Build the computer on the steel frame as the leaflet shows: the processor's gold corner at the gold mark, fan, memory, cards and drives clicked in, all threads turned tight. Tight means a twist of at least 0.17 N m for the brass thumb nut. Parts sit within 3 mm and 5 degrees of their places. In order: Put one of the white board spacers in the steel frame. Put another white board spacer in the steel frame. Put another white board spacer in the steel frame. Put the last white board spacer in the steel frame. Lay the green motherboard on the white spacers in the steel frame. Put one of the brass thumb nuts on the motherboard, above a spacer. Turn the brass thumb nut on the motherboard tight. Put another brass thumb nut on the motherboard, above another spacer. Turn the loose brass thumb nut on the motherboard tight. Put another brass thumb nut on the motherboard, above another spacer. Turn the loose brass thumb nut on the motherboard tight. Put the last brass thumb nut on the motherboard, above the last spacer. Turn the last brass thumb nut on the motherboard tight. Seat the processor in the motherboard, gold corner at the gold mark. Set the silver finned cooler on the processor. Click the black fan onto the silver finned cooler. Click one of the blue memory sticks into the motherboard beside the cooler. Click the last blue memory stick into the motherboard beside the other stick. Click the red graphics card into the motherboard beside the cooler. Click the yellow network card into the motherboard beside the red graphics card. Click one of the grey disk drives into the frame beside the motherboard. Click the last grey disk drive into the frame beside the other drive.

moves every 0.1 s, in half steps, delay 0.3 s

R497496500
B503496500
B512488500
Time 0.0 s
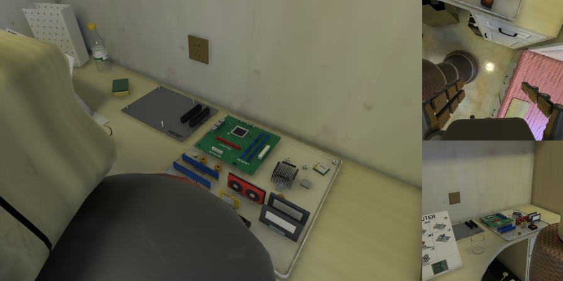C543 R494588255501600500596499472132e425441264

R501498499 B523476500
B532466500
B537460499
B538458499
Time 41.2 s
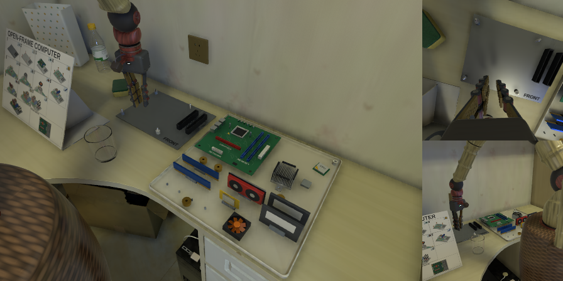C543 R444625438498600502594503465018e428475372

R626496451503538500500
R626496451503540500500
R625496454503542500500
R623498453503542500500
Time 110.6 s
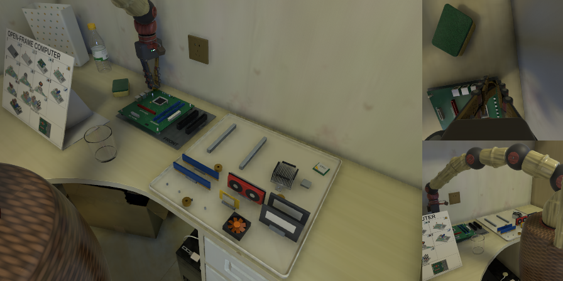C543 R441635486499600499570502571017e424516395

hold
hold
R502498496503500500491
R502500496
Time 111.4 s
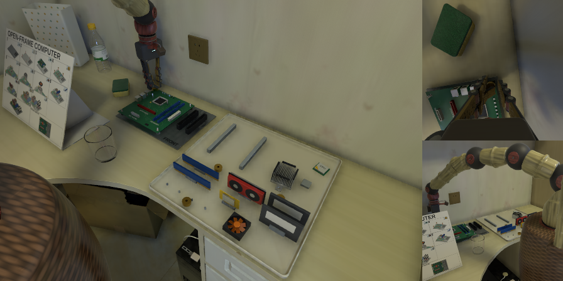C543 R441636486499600499570502571024e424516395

hold
hold
hold
R501504499500500500508
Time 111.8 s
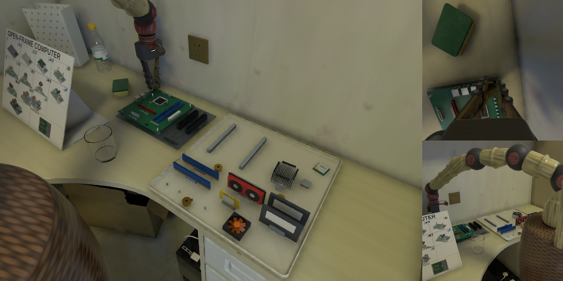C543 R441636486499600499570502571017e424517395

hold
hold
R503502497503500500500
hold
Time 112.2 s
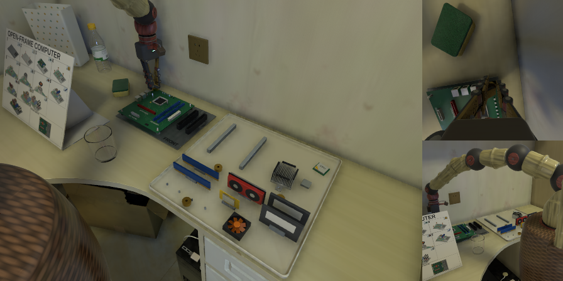C543 R441636486498600498570502571017e424518395

hold
R500498497500500500490
R500500497
R500502497
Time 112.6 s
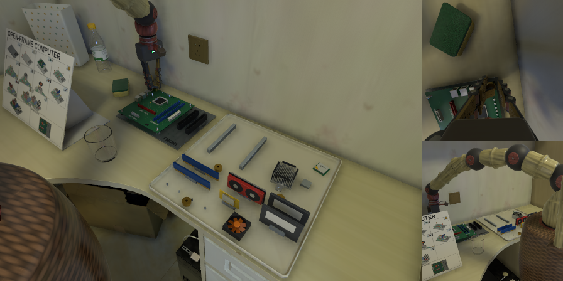C543 R441637486498600499570502571025e425517395

R501502499
hold
hold
hold
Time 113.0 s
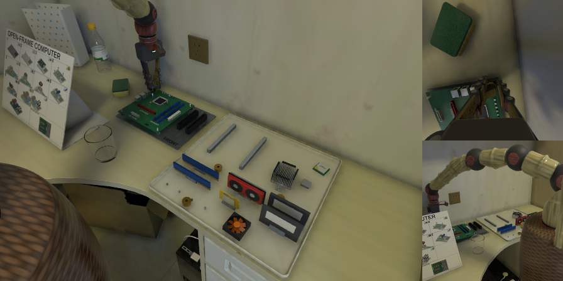C543 R440637486498600499570502571017e424518395

R503502497
R503502497501500499509
hold
hold
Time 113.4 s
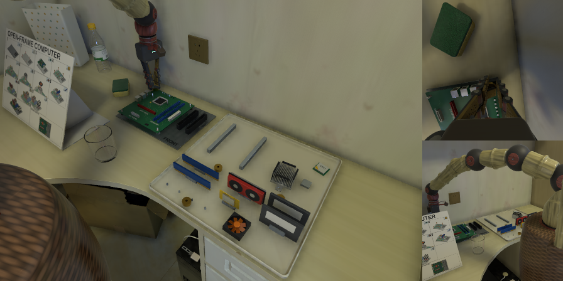C543 R440637486498600498570502571016e424518395

hold
hold
hold
R500498494500500500489
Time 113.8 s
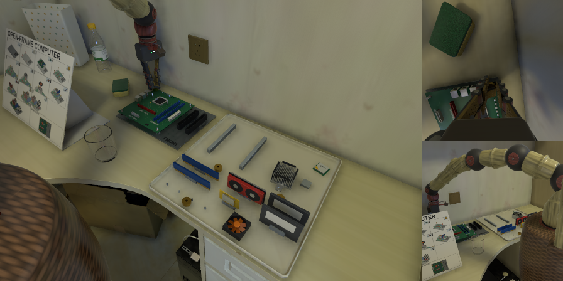C543 R441637486499600499570502571019e424518395

hold
R502498496
hold
hold
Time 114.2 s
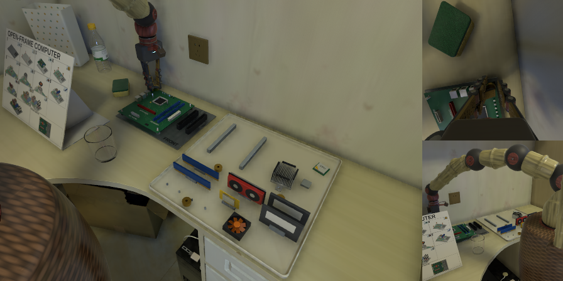C543 R441637486499600499570502571025e424518395

hold
hold
hold
hold
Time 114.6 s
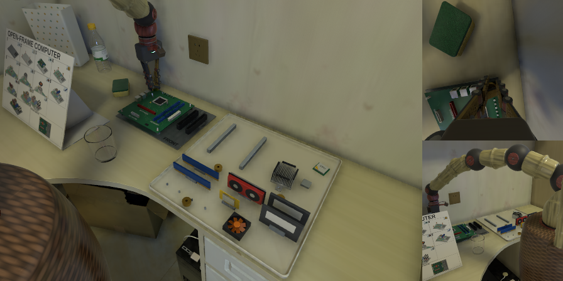C543 R440637486499600499570502571016e424518395

hold
hold
R503500497501500501509
hold
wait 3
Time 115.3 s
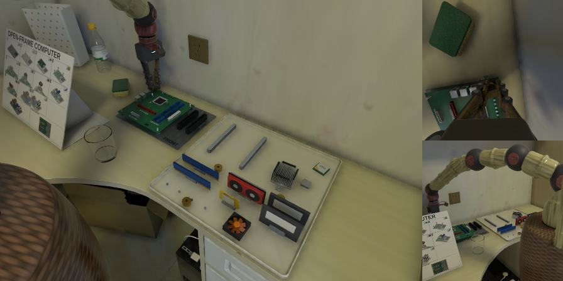C543 R440637486498600499570502571016e424518395

hold
hold
R500498497500500500490
hold
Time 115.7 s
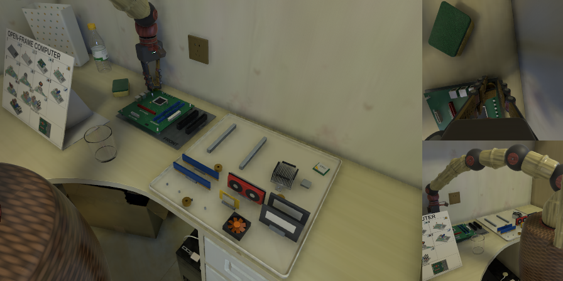C543 R441638486498600499570502571025e425518395

hold
hold
hold
hold
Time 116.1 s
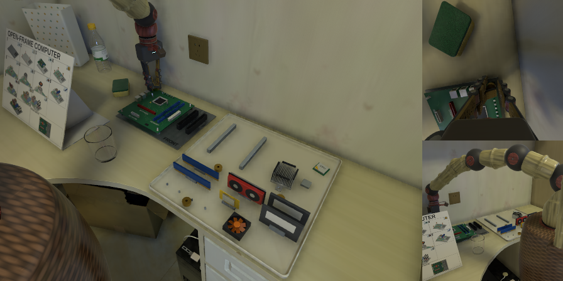C543 R441638486498600499570502571025e424518395

hold
R503498497
hold
hold
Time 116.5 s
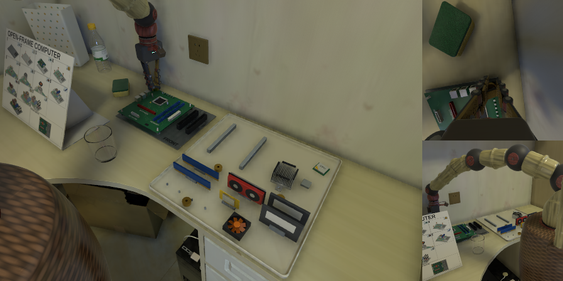C543 R441637486498600499570502571017e424518395

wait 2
R501496499501500499510
R501492499
R503488497
R503482497
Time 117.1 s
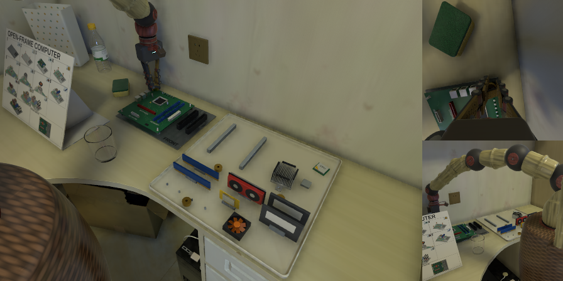C543 R441637486498600499570502571017e424518395

R502478496501500499500
R499476496503500497500
R499474496
R500474497
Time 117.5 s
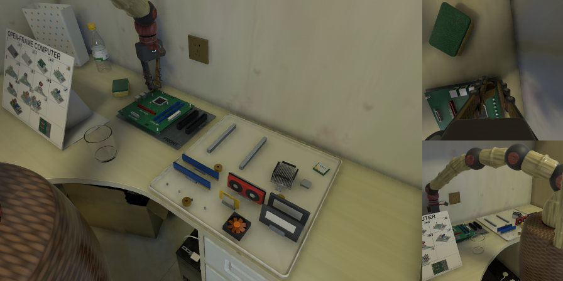C543 R441636486499600499570501571029e424515395

R500478497
R501480499
R502484496
R502490496
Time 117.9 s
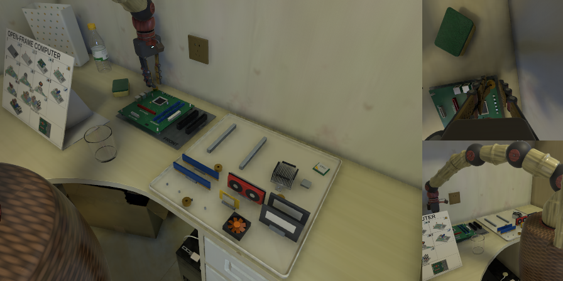C543 R441631486500600500570500571030e424511394

hold
hold
hold
hold
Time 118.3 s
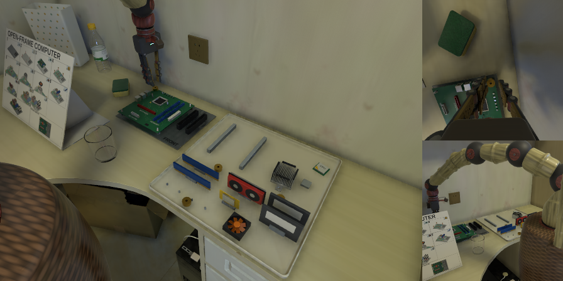C543 R441629486500600500570500571031e424510394

hold
R499496496
hold
hold
hold
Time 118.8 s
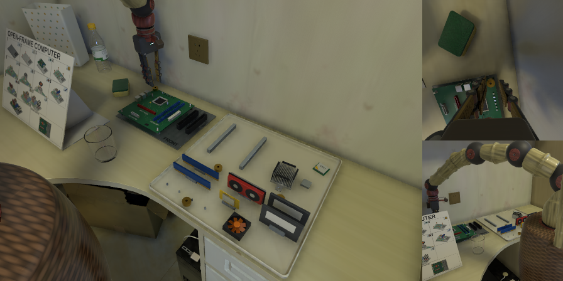C543 R441629486500600500570500571031e424510394

R502500493500528500500
R502502490500558500500
R502502490500572500500
R502500493500572500500
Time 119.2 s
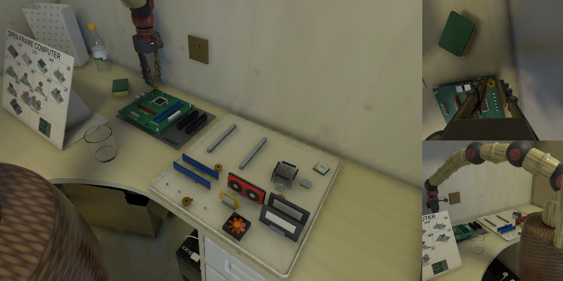C543 R441630486500600500575500566031e424510394

R502500493500572500500
R502502493501572499500
R502502490501572499500
R502502490500566500500
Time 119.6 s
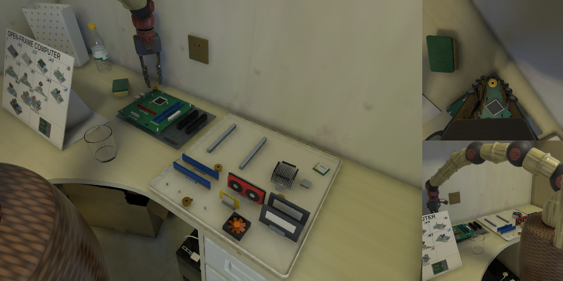C543 R441631485500600500598500520031e424510394

R502498493500542500500
R502498496500516500500
R500496497
hold
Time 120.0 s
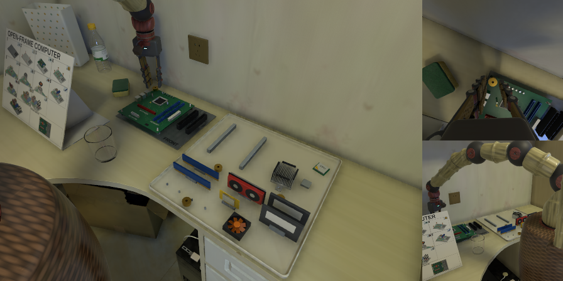C543 R441632484500600500598500478031e424509393

R500494497501500501500
hold
hold
hold
R503500497
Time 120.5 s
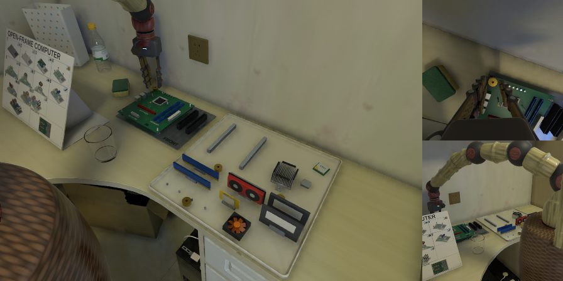C543 R441632484500600501597500475031e424509393

R503504497
R503508497
R500508497500500500500
R500504497
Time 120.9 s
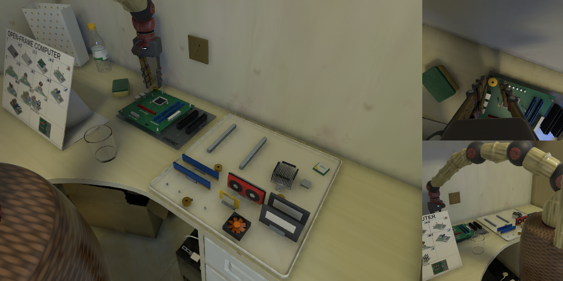C543 R441633484500600501597500475031e424510393

R500502497
hold
R502498496500500500487
hold
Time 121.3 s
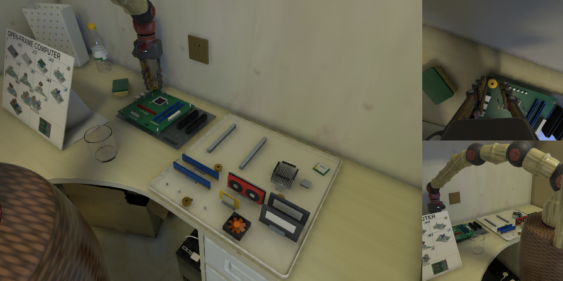C543 R441634484500600500597500475031e424511394

hold
hold
hold
hold
hold
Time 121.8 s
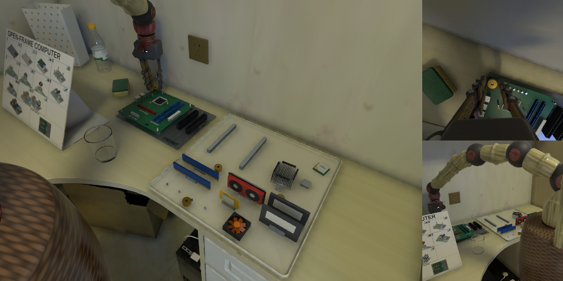C543 R441635484500600500597500475031e424512394

hold
R502496496500500500495
hold
hold
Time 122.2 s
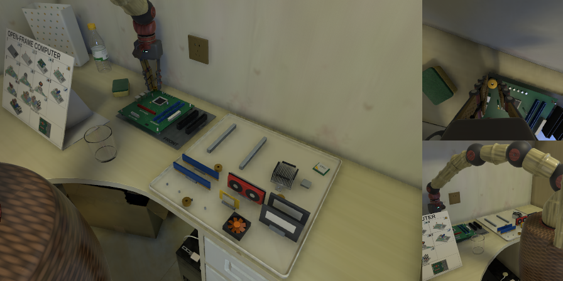C543 R441635484500600500597500475022e424512394

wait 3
R502496496500532500500
R502498496500564500500
R500498494500580500500
R500498494500580500500
R500498494499580499500
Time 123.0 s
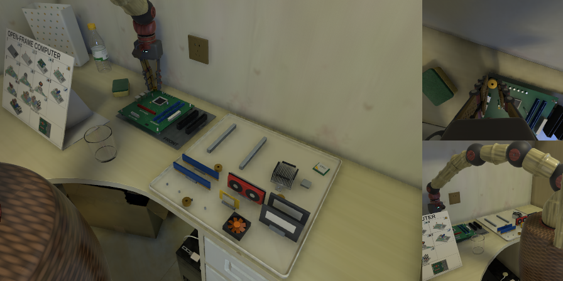C543 R441635484500600500595500467022e424512394

R500498494499580499500
R500498494500580500500
R500498494500580500500
R500498494500580500500
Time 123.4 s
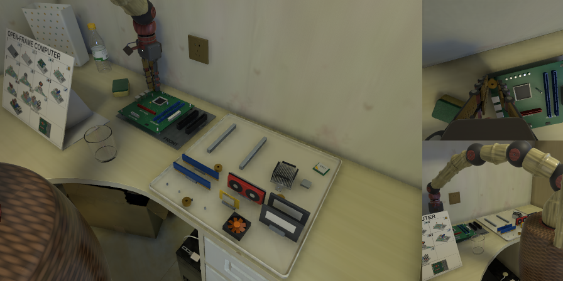C543 R441635484500600500555500417022e424512394

R500498494500580500500
R499498496499580499500
R499498496499580499500
R499498496500580500500
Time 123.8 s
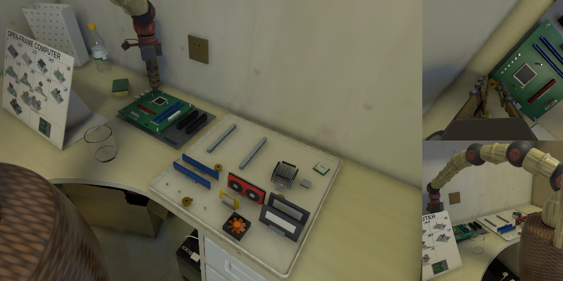C543 R441635484500600500501500400022e424511394

R499498496500582500500
R499496496500582500500
R499496496500580500500
R499496496500580500500
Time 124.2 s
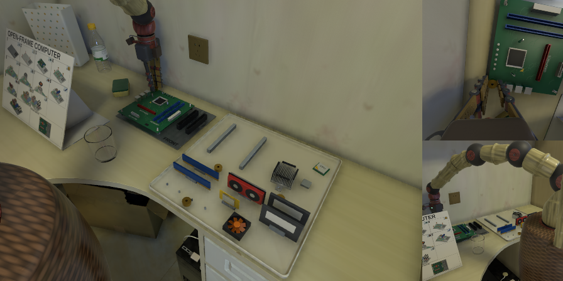C543 R441635484500600500446500416022e424512394

R499496496500574500500
R499496496500548500500
hold
hold
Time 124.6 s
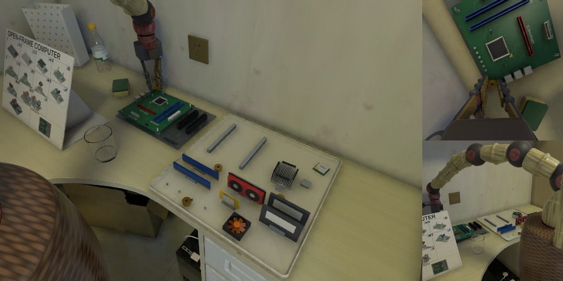C543 R441635484500600500408500460022e424511394

hold
R499496496500500500510
R499496496500500500507
hold
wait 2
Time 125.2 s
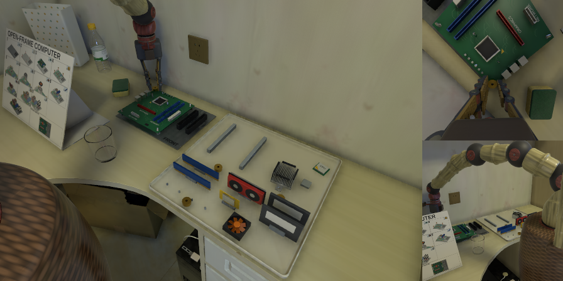C543 R441635484500600500403500474022e424511394

R500496497
R501494499500472500500
R503494497500426500500
R503494497500392500500
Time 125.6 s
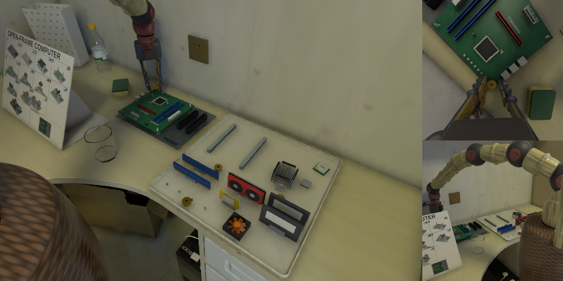C543 R441635483500600500404500474029e424511394

R502494496501382501500
R502494496501380501500
R502496496501380501500
R502496496500380500500
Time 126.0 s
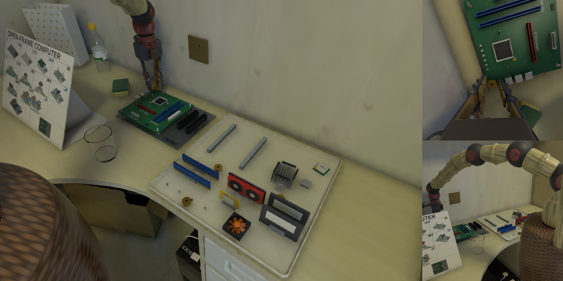C543 R441635484500600500440500420029e424511394

R503496497500378500500
R501496499500378500500
R501496499500380503500
R500496497500380503489
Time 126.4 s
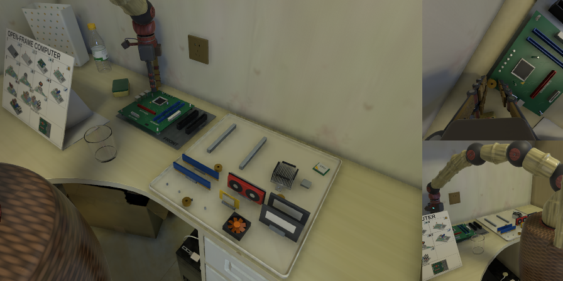C543 R441635483500600500523500403029e424511394

R503496497501380501500
R502498496500404500500
R502496496500450500500
R500496497
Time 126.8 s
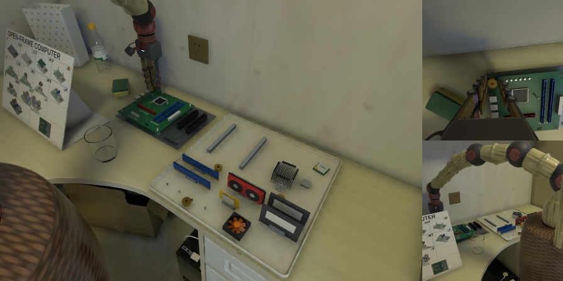C543 R441635484500600500589500455029e424511394

hold
hold
hold
R501496499501502499494
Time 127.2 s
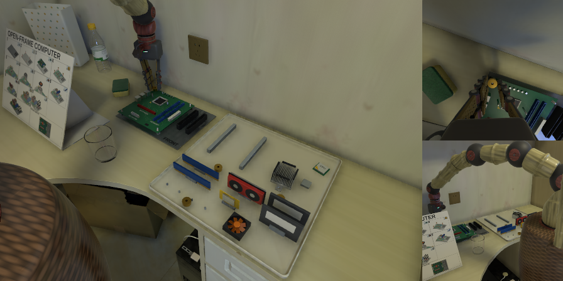C543 R441635484500600500597500476023e424512394

hold
hold
R501494499500516500500
R501494499500530500500
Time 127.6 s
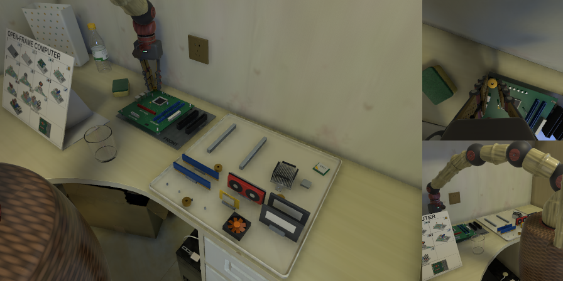C543 R441635484500600500597500475022e424512394

R503494497500538500500
R503494497501542499500
R503494497501558499500
R502494496501570499500
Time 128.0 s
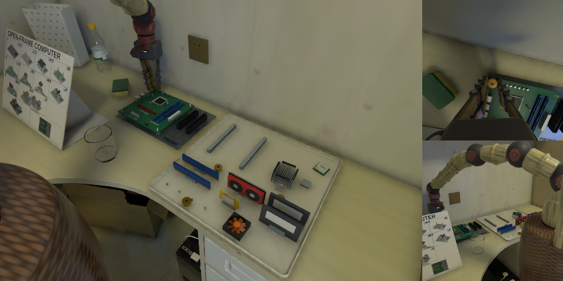C543 R441635484500600500593500462022e424512394

R502496496500480500500
hold
hold
hold
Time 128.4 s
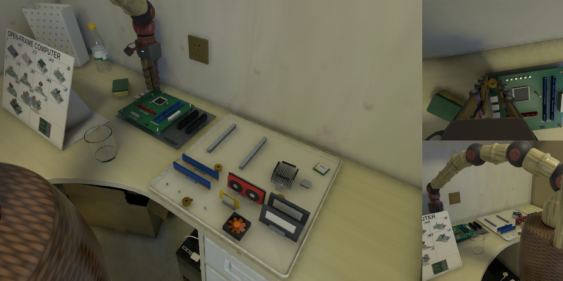C543 R441635484500600500574500432022e424511394

R500496494500500500500
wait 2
R500496494500504500500
R500496494500512500500
R500496494500520500500
R500496494500524500500
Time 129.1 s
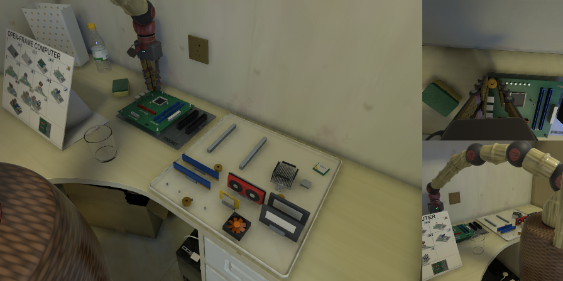C543 R441635484500600500587500450022e424511394

R500496494500524500500
R502496496500524500500
R502496496499522501500
hold
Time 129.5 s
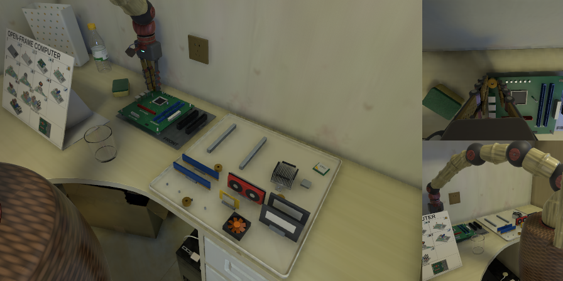C543 R441635484500600500581500441022e424511394

R502496496500506500500
hold
hold
R502496496500502500510
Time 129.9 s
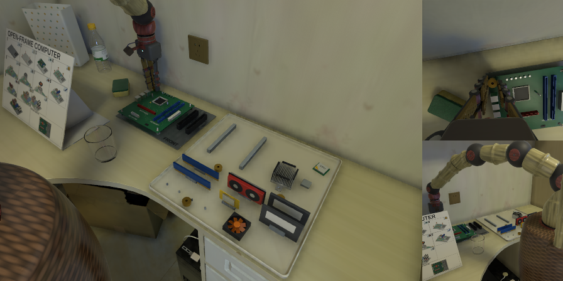C543 R441635484500600500573500432022e424512394

R502496496500502500506
hold
hold
hold
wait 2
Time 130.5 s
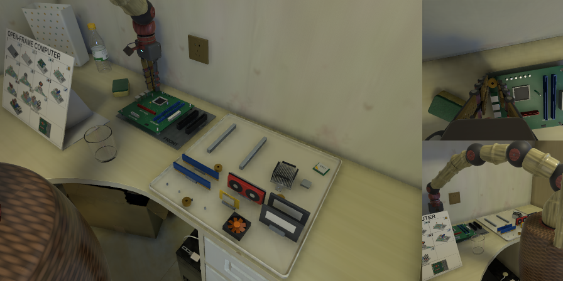C543 R441635483500600500572500431024e424511394

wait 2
R502476496
R503456489500496500507
R512444465500486500500
R520454436500474500500
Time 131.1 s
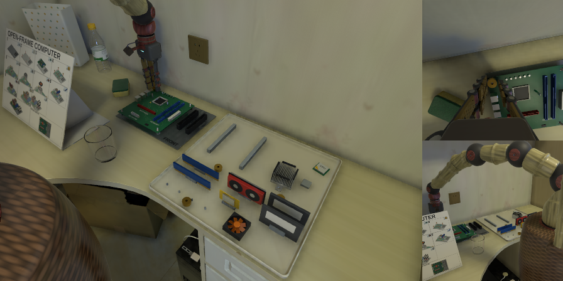C543 R441635483500600500572500431028e424511393

R530472408501462501500
R534488388501452501500
R537498377499442501500
R538500379497436500500
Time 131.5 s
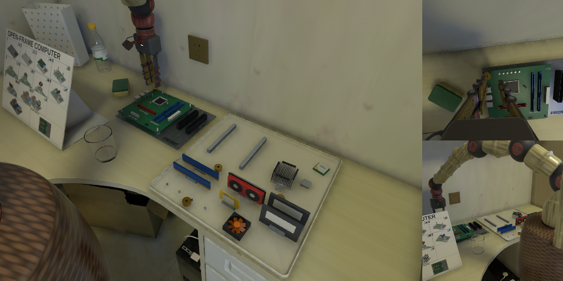C543 R444626475500600500580500441033e426495387

R538500379497430500500
R537500380500426500500
R535498379500424500500
R537498377499422501500
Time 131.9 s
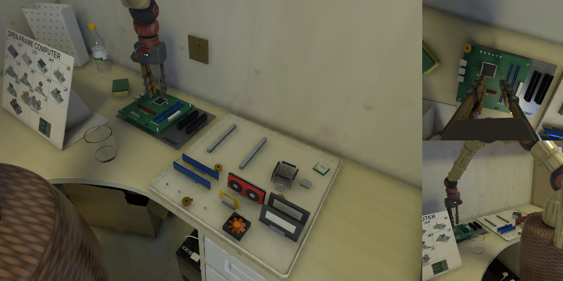C543 R450626453500600501596500473035e430484379

R538498379497418500500
R538500379499416499500
R537500380500416500500
R535498379499418501500
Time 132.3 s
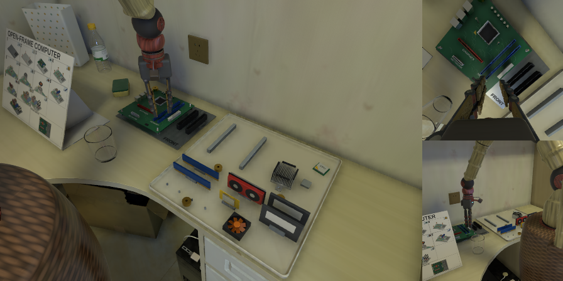C543 R459626425499600501594500534035e437471365

R537498380497420500500
R537500380499422499500
R535500379500426500500
R537498380500430500500
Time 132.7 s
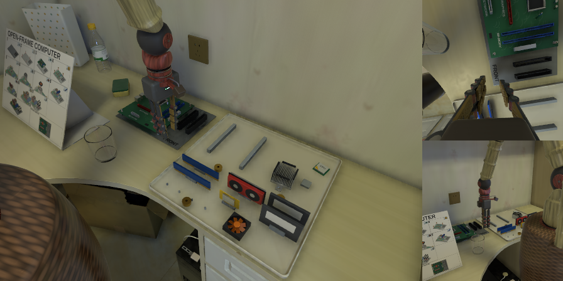C543 R467627400499600501558500581035e443465353

R534498383499436499500
R534500388499442499500
R530500399499452499500
R527502413499462499500
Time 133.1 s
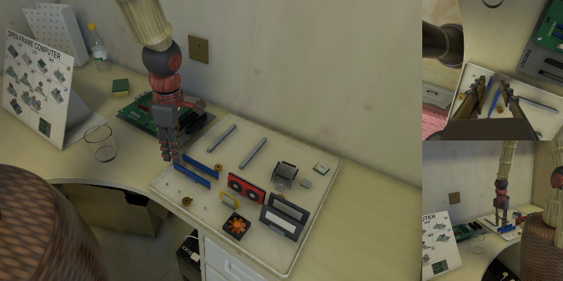C543 R475627375499600501510499600035e450461341

R519512432497470500500
R515520451497478500500
R508526473499488499500
R502526487499494499500
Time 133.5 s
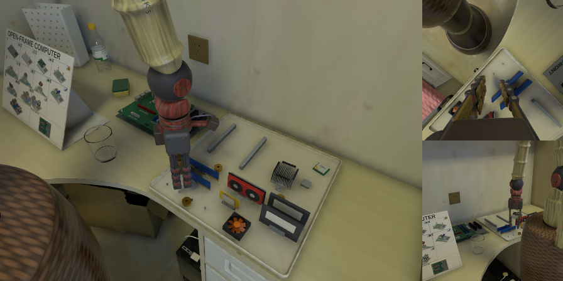C543 R481628354500600501477499597035e456461331

R499516496
hold
hold
hold
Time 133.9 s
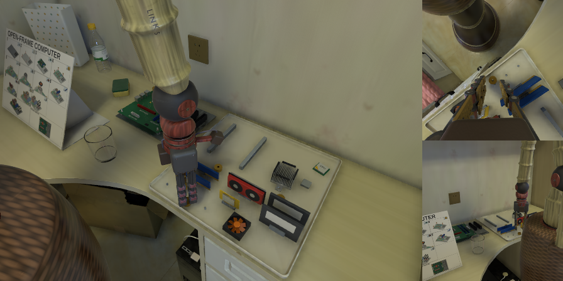C543 R483634349500600500469500595035e460465331

hold
hold
R497498503
hold
